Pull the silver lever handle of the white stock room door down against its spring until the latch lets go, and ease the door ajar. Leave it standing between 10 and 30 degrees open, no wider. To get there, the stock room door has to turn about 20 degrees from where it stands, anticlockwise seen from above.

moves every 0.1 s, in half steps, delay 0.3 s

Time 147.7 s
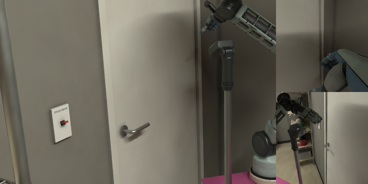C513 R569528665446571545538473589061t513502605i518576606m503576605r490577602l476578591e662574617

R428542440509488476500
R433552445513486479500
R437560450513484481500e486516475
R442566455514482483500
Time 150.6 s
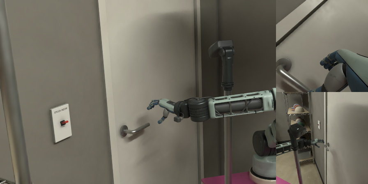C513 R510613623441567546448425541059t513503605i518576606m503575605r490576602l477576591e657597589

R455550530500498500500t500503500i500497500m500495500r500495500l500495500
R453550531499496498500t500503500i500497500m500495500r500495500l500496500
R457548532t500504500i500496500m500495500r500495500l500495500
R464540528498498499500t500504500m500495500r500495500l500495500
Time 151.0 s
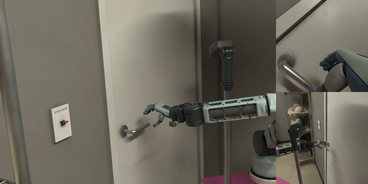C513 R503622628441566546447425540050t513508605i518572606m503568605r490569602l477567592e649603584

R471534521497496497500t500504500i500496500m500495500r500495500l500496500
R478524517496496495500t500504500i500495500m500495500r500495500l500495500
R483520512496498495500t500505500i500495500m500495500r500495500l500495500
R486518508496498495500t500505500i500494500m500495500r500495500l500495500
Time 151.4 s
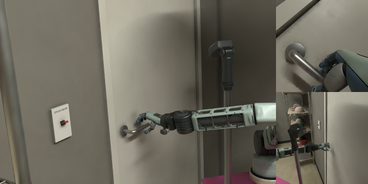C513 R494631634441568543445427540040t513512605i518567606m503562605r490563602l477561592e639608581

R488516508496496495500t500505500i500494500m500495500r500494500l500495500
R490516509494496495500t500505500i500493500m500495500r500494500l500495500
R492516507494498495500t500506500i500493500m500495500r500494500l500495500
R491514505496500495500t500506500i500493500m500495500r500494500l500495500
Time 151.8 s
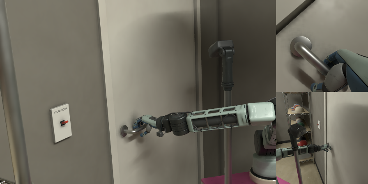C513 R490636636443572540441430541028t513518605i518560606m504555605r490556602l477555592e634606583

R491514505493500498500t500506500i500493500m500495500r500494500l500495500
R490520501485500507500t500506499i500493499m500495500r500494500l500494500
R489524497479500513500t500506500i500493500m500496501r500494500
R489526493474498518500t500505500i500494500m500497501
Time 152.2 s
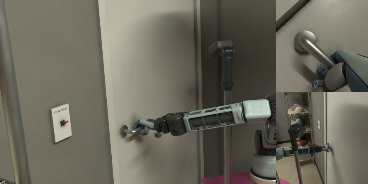C513 R488640637445575536438434543012t513524605i518552606m504547605r490549603l477548592e631604586

R489528491469500522500t500505500i500494500
R488526489469500522500t500506498i500495498m500499499r500495499l500496500
R488524487469498522500t501516493i499491495m500497497
R487522485467498523500t503525487i499488493m500494496
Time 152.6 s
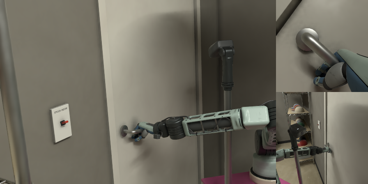C513 R486645635435573522447436556000t513531605i518544606m504542605r490543603l477544592e629612581

R487520483467500523500t504525486i499486492
R487518485470500519500m501494497
R487516485476498516500
R493512490485498511500t505520489
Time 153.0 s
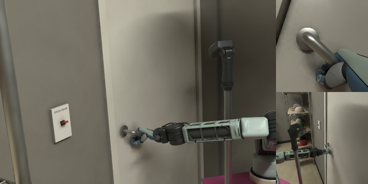C513 R483649631424565506456443570000t511538601i516543605m503540603r490539602l476540592e628620576

R500508492492498507500t504520489
R511506488t503517492i499486494m500495498
R522504483498498501500t502508496i500492497m499497499r500504500l500503500
R535502477499496498500t500499499i500496499m499499500l501503500
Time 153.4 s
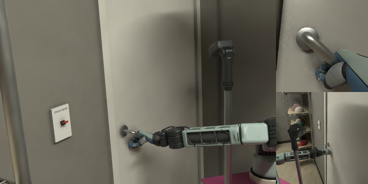C513 R482650629420560498460449576000t512539601i517543605m505541604r490539602l476540592e627623574

R551502474503498497500t500495501i499499500m499500501
R563498474512498492500i500499500
R572494476519498486500
R577490479523496485500
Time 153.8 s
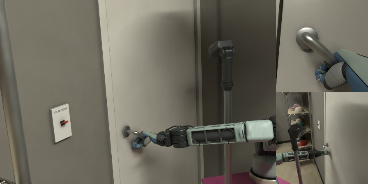C513 R489650626422563496456450574000t512536602i518543606m503541605r490542602l477544592e635620574

R578488482526496484500t501506498i499496498m500498499
R579486484529496485500t502517492i498490495m500495497l500499499e584466521
R579482486529496485500t502517492i499490495m501495497e582468523
R579480486531496486500t501507497i500495498m501498498e583472527
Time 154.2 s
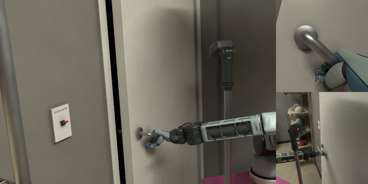C513 R506648622431572505446444563000t512534602i518542605m503541605r490542602l477544592e652611578

R576480487530498489500t500496501i499501500m501501500l500501500e580478528
R570478489530498489500t501507497i497495498m500497498r500496500e573482528
R562478492526500490500t503519491i497488495m500494497
R550482491519500494500t504523488i498485493m500493496
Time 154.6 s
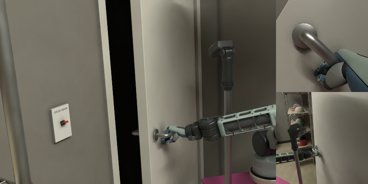C513 R523644620439577519437438547000t512537601i519542605m504541605r490542602l477543591e670603585

R539488492513500496500
R525492494t506521489i500485492
R515494495
R506494498
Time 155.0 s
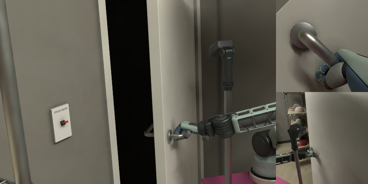C513 R534641619442576530433435535000t510539601i516541605m502540604r489539602l477545591e682601589

hold
hold
hold
R505494496t505518491i499489495r500500501l499500500
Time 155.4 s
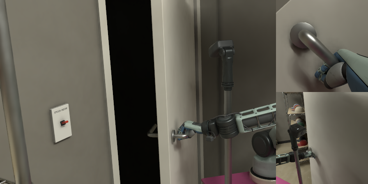C513 R536640618442575531433434535000t510540601i517539604m502541604r490539602l477545592e684601590

R511488495t504503499i500503501m501505501r499510503l498508502
R517484493t502477505i501527504m501525503r498528504l497526501
R520482490t500461505i501540501m500536502r500538500l499531498
R524476489t501460502m501533499r501531497l501523496
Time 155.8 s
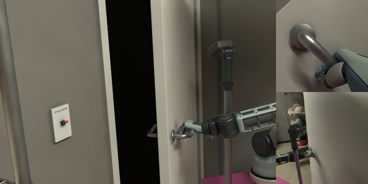C513 R537639618443576531433435535000t510540601i517542605m502542605r489541603l476547592e685600592

R527470486t501474499i499519497l501514496
R529464485i499509497m501509498r501508498l502507497
R532460482i500503499l501504498e531476541
R538456480501500502500e534478542
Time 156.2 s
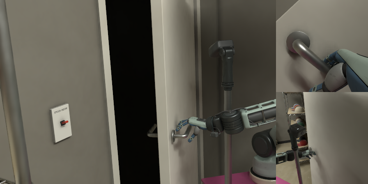C513 R542634615443576531433435536067t512500605i518580606m503580606r489580603l475579590e690596597

R538456480503500503500r500501500l501500500
R533462484504502505500
R525472486504502507500l500499501
R522476489505500509500
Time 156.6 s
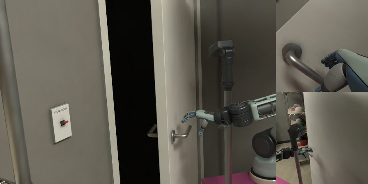C513 R550624611442575531434434535075t512495605i518583605m503583605r490583602l477583588e698592606

R522478489505500509500l499501500
R518482490505500509500
R514484492504500507500
R509490495503500503500
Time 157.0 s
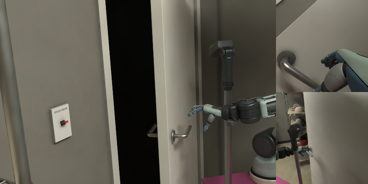C513 R556618609438570534438429534075t513495605i518583605m503583605r490583602l477582589e704596606

R505494496
R501496498501500502500
hold
R500500500
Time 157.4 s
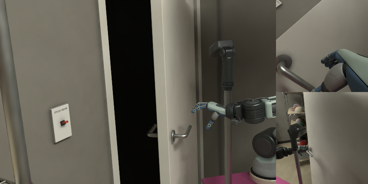C513 R558616608435567536441426532075t513495605i518583605m503583605r490583602l476583588e707599605

hold
hold
hold
hold
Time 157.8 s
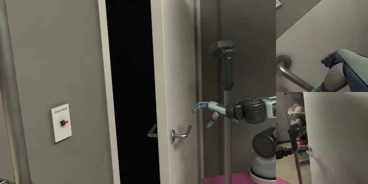C513 R558616608435567536441426532075t513495605i518583605m503583605r490583602l476583588e707599604

hold
hold
hold
hold
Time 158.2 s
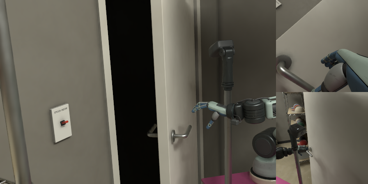C513 R558616608435567536441426532075t513495605i518583605m503583605r490583602l476583588e707599604

hold
